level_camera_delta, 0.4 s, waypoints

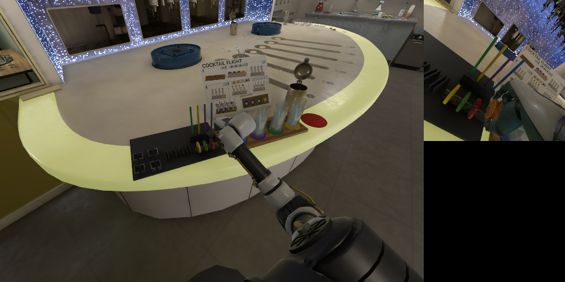R 33 519 609, -9 97 24, -35 -26 90, 29, tips 15 16 124, 15 76 125, 6 44 64, -9 41 57, -21 40 52. Base. Head -35 41. Camera 595, 0 67 74, 100 0 0

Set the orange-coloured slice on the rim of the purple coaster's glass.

R519411504500528499485t500513498i501488498m500501498r500500500l500501499 B500500500 E501500
